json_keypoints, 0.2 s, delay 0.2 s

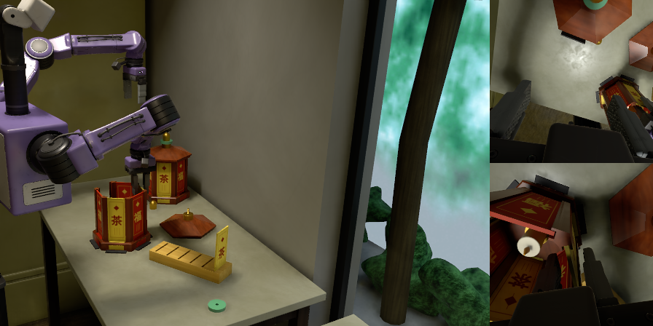R 437 -20 175, 0 0 -100, 98 -17 0, 29. L 580 260 437, 0 0 -100, 0 -100 0, 94. Base. Camera -452 -1529 885, 64 70 -32, 75 -66 5
{"right": {"points": [437.3, -20.2, 295.5, 412.4, -16.1, 175.6, 461.1, -24.7, 175.4]}, "left": {"points": [580.6, 260.2, 556.9, 580.3, 202.9, 437.0, 580.3, 316.9, 436.7]}, "base": [0.0, 0.0, 0.000]}

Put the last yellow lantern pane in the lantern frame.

{"right": {"points": [437.5, -23.3, 316.5, 412.5, -18.9, 196.6, 461.2, -28.0, 196.4]}, "left": {"points": [580.6, 260.0, 557.0, 580.3, 202.6, 437.1, 580.2, 316.6, 436.8]}}
